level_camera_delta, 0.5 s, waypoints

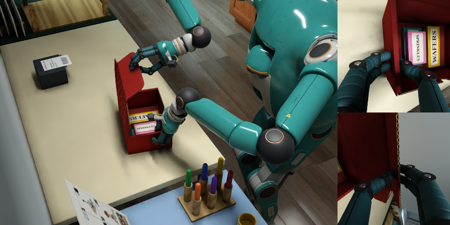R -106 777 1075, -90 36 -23, -36 -93 -7, 0, tips 0 -3 144, 12 10 147, -12 10 147. L -34 971 953, -40 89 23, -11 -30 95, 5, tips 0 10 145, 12 -12 146, -12 -12 146. Base. Camera 1039, 0 67 74, 100 -1 0

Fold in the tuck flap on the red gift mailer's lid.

R501516502501500499500t500523487i500474486m500474486 L501502499500499499495t500472482i500522490m500523489 B500499500
